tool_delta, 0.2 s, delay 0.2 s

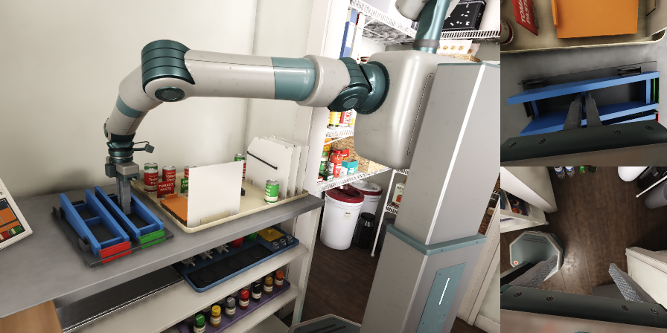R 835 324 1229, 0 100 0, 92 0 39, 128. L -359 431 819, 2 100 2, 73 0 -68, 9. Base. Camera 467, 3 29 96, 100 -10 0

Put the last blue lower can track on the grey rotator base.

R500500500500500500500 L501501507500498500491 B500500500
